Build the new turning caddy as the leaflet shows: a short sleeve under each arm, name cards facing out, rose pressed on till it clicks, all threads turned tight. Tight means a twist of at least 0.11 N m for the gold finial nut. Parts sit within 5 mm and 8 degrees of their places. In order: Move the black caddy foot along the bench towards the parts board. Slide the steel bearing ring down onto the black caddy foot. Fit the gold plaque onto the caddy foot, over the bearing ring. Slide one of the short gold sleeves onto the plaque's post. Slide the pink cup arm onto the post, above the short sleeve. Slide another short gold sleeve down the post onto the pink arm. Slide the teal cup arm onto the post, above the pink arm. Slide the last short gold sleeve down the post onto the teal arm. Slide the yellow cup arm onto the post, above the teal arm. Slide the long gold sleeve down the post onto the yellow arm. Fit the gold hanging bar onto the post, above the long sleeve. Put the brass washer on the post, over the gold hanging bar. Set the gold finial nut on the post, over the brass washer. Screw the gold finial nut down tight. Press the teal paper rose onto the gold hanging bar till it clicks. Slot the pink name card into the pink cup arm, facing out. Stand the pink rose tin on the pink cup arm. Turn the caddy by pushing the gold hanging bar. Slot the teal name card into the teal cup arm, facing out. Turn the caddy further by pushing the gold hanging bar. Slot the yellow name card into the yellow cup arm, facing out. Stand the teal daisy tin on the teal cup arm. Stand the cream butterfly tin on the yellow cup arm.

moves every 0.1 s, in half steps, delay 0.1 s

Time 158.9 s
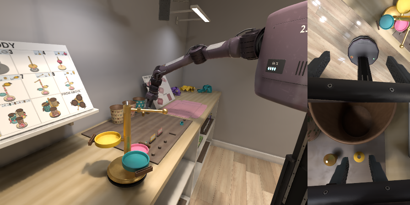C517 R494598532476596513548500588038e567496483 L507484321500600500489500599110e581420296

hold
hold
hold
hold
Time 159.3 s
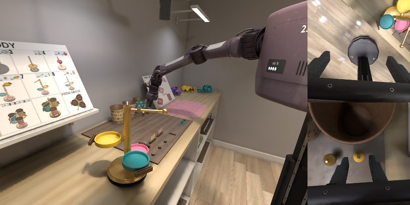C517 R494598532476596513548500588038e567497483 L507484321500600500489500599110e581420296

R504496495
R504494495
R505494497
hold
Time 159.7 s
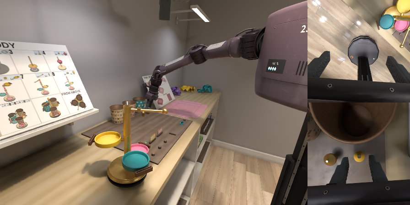C517 R494597532476596513548500588038e567496483 L507484321500600500489500599110e581420296

hold
hold
R502508496
R501520497
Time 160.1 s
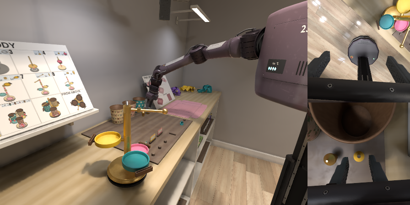C517 R494598532476596513548500588038e567496483 L507484321500600500489500599110e581420296

R497532499
R497538499
R499534498501500502500
R502522499
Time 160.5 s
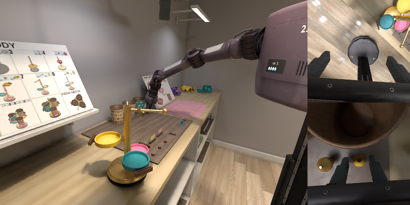C517 R493606532476596513548500588038e563502479 L507484321500600500489500599110e581420296

R503508498
hold
hold
hold
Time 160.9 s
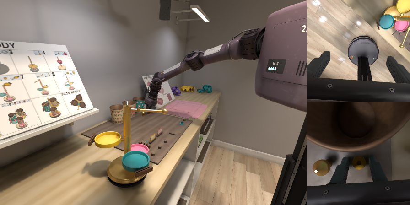C517 R493608532476596513548500588038e561505477 L507484321500600500489500599110e581420296

R505498497500500500462
hold
hold
hold
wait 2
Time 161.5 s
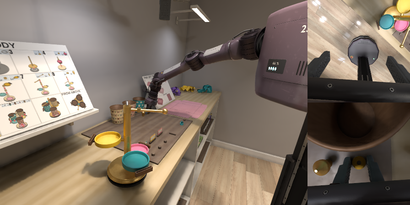C517 R493608533476596513548500588024e561505477 L507484321500600500489500599110e581420296

R502496496
R502486496
R504470495
R504446491
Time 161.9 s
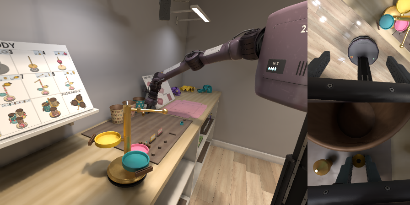C517 R493608532476596513548500588024e562504477 L507484321500600500489500599110e581420296

R505428481
R504426456500498500500
R499434431500494500500
R496438414499492498500
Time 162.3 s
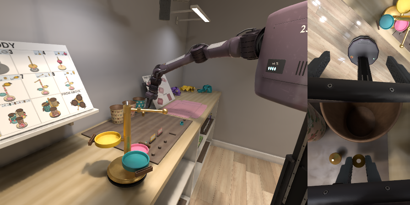C517 R493594528475596514547500588024e570494485 L507484321500600500489500599110e581420296

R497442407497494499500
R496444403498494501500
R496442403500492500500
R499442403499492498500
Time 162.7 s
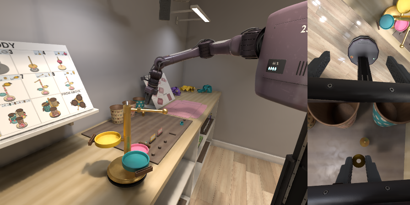C517 R492582511474596512543500590024e580488489 L507484321500600500489500599110e581420296

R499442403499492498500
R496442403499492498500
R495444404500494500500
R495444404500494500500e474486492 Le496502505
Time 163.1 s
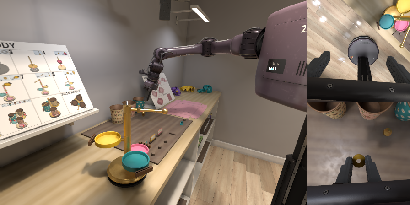C517 R491568487474596510537500593024e581487490 L507484321500600500489500599110e581420296

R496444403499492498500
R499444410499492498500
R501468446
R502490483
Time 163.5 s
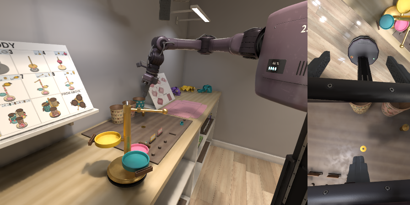C517 R490556466474596509531500595000e576484488 L507484321500600500489500599110e581420296

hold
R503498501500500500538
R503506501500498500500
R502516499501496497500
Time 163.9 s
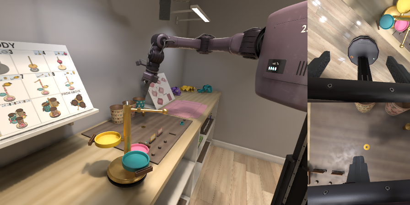C517 R490555464474596509531500595000e575484488 L507484321500600500489500599110e581420296

R503538505499492491500
R502558508498486489500
R501578513497482488500
R501592518497480483500
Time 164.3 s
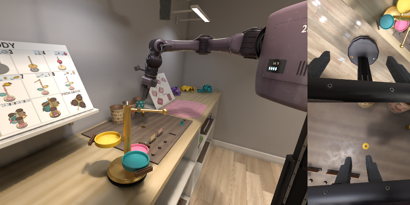C517 R490563466479597507525499597033e573485487 L507484321500600500489500599110e581420296

R502598520496478481500
R502596520497478483500
R503586517498480485500
R503570512497482488500
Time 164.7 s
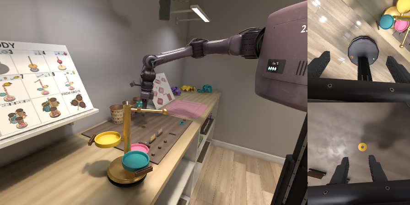C517 R489583470490600502510499599038e564490482 L507484321500600500489500599110e581420296

R505548509498488492500e465516472
R505530504500494496500
R501512502
R504502500500498500500
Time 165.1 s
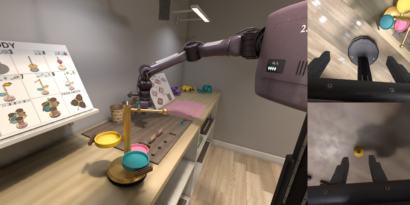C517 R489598473500600500498500600038e556494476 L507484321500600500489500599110e581420296

hold
hold
R501506497
R501518497
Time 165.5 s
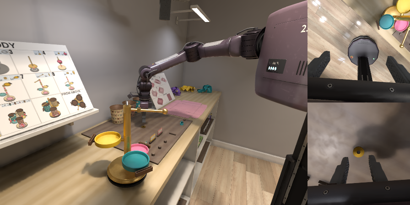C517 R490598473500600499497501600038e556494476 L507484321500600500489500599110e581420296

R501532497502500499500
R502540499
R502534499
R502522499
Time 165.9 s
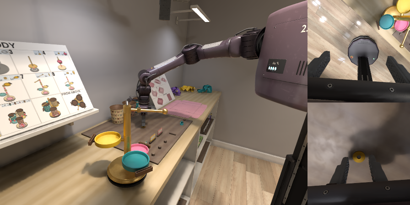C517 R489605473500600500497500600038e554498473 L507484321500600500489500599110e581420296

R503510498
hold
hold
hold
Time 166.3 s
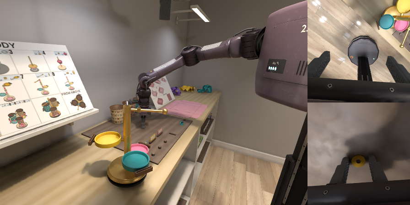C517 R489609473500600500498500600038e553499472 L507484321500600500489500599110e581420296

R503500498500500500462
hold
hold
hold
hold
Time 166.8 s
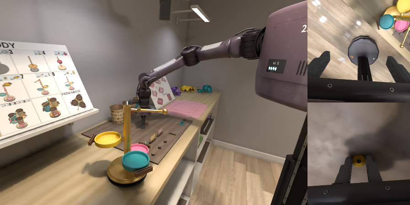C517 R489609473500600500498500600026e553499472 L507484321500600500489500599110e581420296

hold
R503498498
R502488499
R501474497
R503450494
R504430486
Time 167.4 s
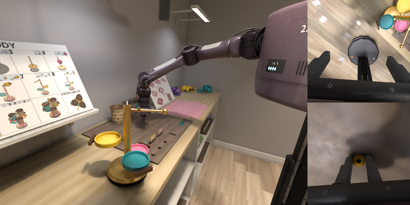C517 R489606473500600500498500600026e554498473 L507484321500600500489500599110e581420296

R500422465
R500422440
R499426427
R497430420500498500500
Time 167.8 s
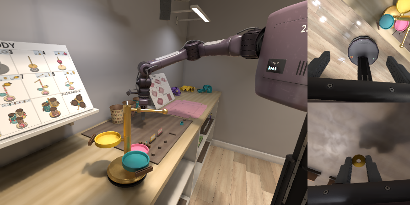C517 R489592468500600500498500600026e557491476 L507484321500600500489500599110e581420296

R498430418e478466485
R498430418500498500500e471454475 Le492502502
R498430418e471448471
R498430418e466446462
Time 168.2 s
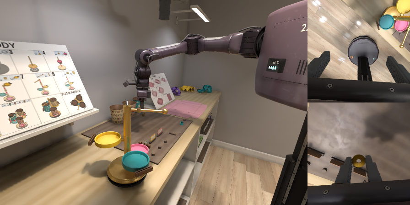C517 R488575448499600500496500600026e554484474 L507484321500600500489500599110e581420296

R496428419500498500500e468438456
R498430418e470438453
R498430418e472444449
R498430418499498498500e474444443
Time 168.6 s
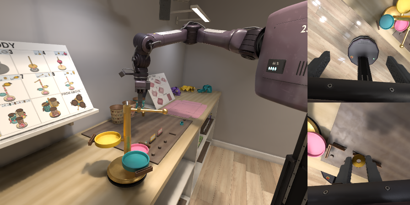C517 R487560430499600500495500600026e548470467 L507484321500600500489500599110e581420296

R499430419e477446441
R498432418500498500500e480448438
R498436413e480454431
R496444410e481458423
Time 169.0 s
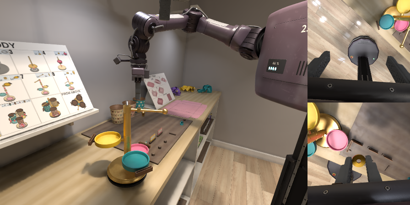C517 R486544412500600500494500600025e544458455 L507484321500600500489500599110e581420296

R495458404e481466416
R495472401500498500500e478480415
R496488410
R497498423
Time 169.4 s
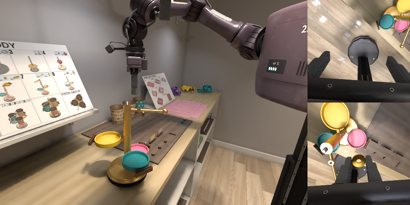C517 R484535391500600501493499600025e541450438 L507484321500600500489500599110e581420296

R499504447
R501502469
R502502487
hold
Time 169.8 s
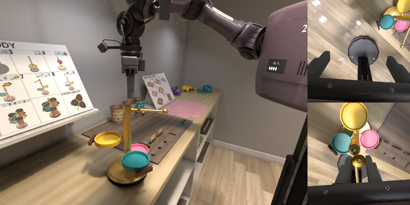C517 R483535378500600501493499600025e538451428 L507484320500600500489500599110e581420296

hold
hold
R503498501
hold
hold
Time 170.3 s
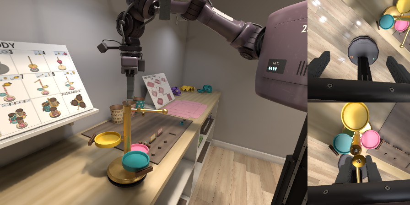C517 R483535378500600500493500600025e538451428 L507484321500600500489500599110e581420296

hold
R504498502
R503500505
hold
hold
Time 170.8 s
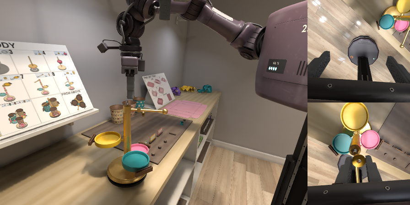C517 R483535378500600500493500600025e538451428 L507484321500600500489500599110e581420296

hold
R496500493
R489500490
R489506490
R493510492501500502500
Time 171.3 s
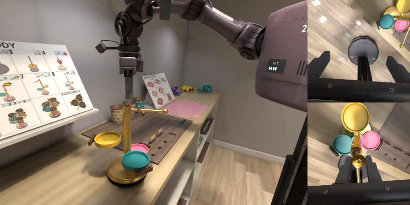C517 R482536378500600500493500600025e537452426 L507484321500600500489500599110e581420296

R498508497
hold
hold
hold
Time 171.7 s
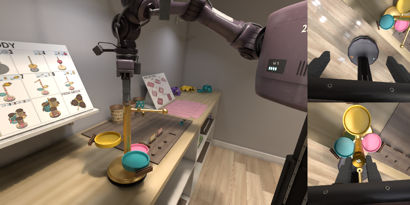C517 R480537376499600501493499600025e536453424 L507484321500600500489500599110e581420296

hold
R503498501
hold
R503502501
R504506500
R504512500
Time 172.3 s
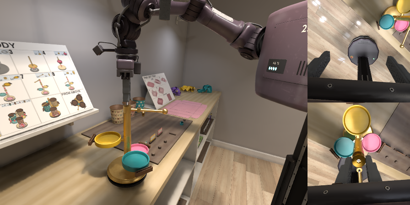C517 R480537376499600501493499600025e536453424 L507484321500600500489500599110e581420296

R503514501
R503514501
R504512500499500498500
R504508500
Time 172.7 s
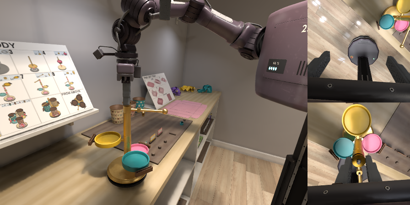C517 R480541376499600501493499600025e536454425 L507484321500600500489500599110e581420296

hold
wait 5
R504500500500500500513
hold
hold
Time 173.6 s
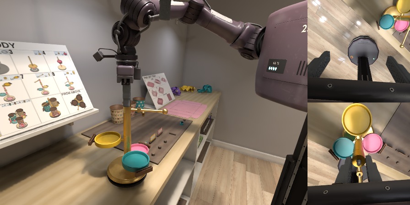C517 R480542376500600500493500600025e535455425 L507484321500600500489500599110e581420296

hold
hold
hold
R507494500
R517490502
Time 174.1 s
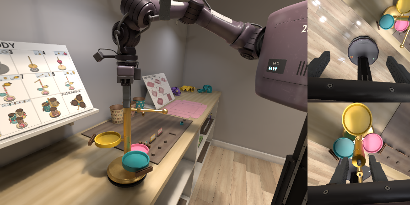C517 R480542376500600500493500600038e535455425 L507484321500600500489500599110e581420296

R531482505
R546476510
R545480525499502503500
R531498545
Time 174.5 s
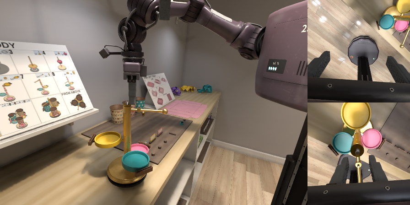C517 R486538377500600500493500600038e537453430 L507484321500600500489500599110e581420296

R513518566500504504500
R504532586500506504500e517510560
R500540595500506504500
R500540599500506504500
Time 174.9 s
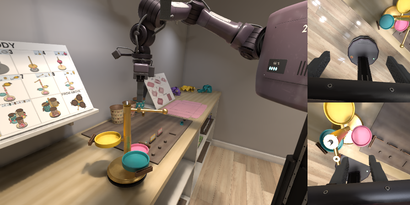C517 R490542391497600500496499600038e541453444 L507484321500600500489500599110e581420296

R502540598501506506500
R502540598501506506500
R500540599501506506500
R500540599501506506500e529540557
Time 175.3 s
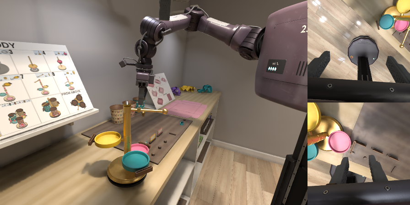C517 R489551414493600501501499600038e548458460 L507484321500600500489500599110e581420296

R501540597501506506500e532542555
R499540598501506506500e535546551
R499540598501506506500e534552547
R502540598501506506500e535546540
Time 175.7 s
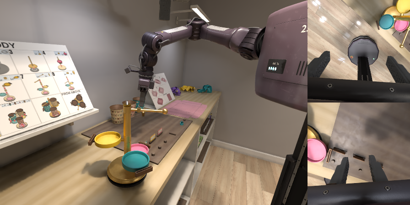C517 R488561436488599502506499600038e556468473 L507484321500600500489500599110e581420296

R501538597501506506500e533540532
R499538598501508506500e532538527
R501540597501508506500
R500538595500506507500
